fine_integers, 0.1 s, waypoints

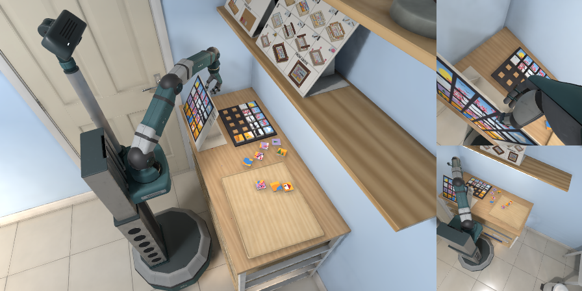R 515 428 273, -60 2 -80, 80 -3 -60, 23, tips 16 29 125, 21 66 126, 4 67 125. Base. Camera 178 -784 1227, 19 62 -76, 93 -35 -6
51542,42764,27321,-18814,-18109,6044,2290,1558,2857,12470,2073,6600,12562,399,6692,12516,0,0,0

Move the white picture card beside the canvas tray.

50835,42804,25943,-18851,-18117,6030,2231,1539,3085,12424,2074,6422,12513,396,6689,12513,11,-1,-4
